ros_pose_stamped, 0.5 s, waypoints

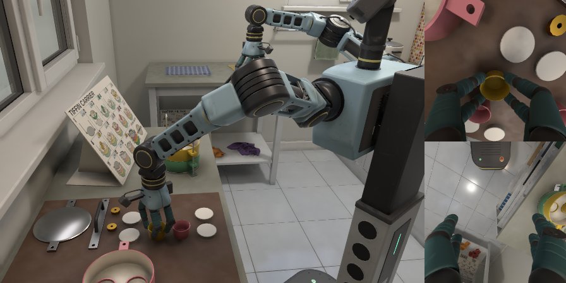R 472 48 302, 0 0 -100, 0 100 0, 112, tips 19 -66 131, 19 66 131, -19 66 131, -19 -66 131. L 210 621 41, 0 0 -100, 100 -4 0, 25, tips 19 20 130, 19 -21 130, -19 -22 130, -19 21 130. Base. Camera -422 944 636, 70 -56 -44, -61 -79 2
right_pose: {position: {x: 0.4724, y: 0.0480, z: 0.3021}, orientation: {x: 0.000, y: -1.000, z: 0.001, w: 0.001}}
right_gripper: {position: 0.1117}
right_thumb: {thumb_x: 0.0186, thumb_y: -0.0658, thumb_z: 0.1312}
right_index: {index_x: 0.0186, index_y: 0.0657, index_z: 0.1312}
right_middle: {middle_x: -0.0186, middle_y: 0.0657, middle_z: 0.1312}
right_ring: {ring_x: -0.0186, ring_y: -0.0657, ring_z: 0.1312}
left_pose: {position: {x: 0.2102, y: 0.6208, z: 0.0410}, orientation: {x: 0.723, y: 0.691, z: 0.001, w: 0.001}}
left_gripper: {position: 0.0251}
left_thumb: {thumb_x: 0.0191, thumb_y: 0.0199, thumb_z: 0.1300}
left_index: {index_x: 0.0186, index_y: -0.0213, index_z: 0.1302}
left_middle: {middle_x: -0.0186, middle_y: -0.0225, middle_z: 0.1304}
left_ring: {ring_x: -0.0186, ring_y: 0.0214, ring_z: 0.1302}
base: {forward: 0.0000, left: 0.0000, turn_left: 0.000}

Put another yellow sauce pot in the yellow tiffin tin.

right_pose: {position: {x: 0.4729, y: 0.0479, z: 0.3020}, orientation: {x: 0.000, y: -1.000, z: 0.001, w: 0.001}}
left_pose: {position: {x: 0.2107, y: 0.6198, z: 0.0684}, orientation: {x: 0.720, y: 0.694, z: 0.000, w: 0.001}}
left_gripper: {position: 0.0100}
left_thumb: {thumb_x: 0.0181, thumb_y: 0.0149, thumb_z: 0.1290}
left_index: {index_x: 0.0186, index_y: -0.0113, index_z: 0.1272}
left_middle: {middle_x: -0.0186, middle_y: -0.0137, middle_z: 0.1274}
left_ring: {ring_x: -0.0186, ring_y: 0.0114, ring_z: 0.1272}
base: {forward: 0.0006, left: 0.0000, turn_left: 0.000}
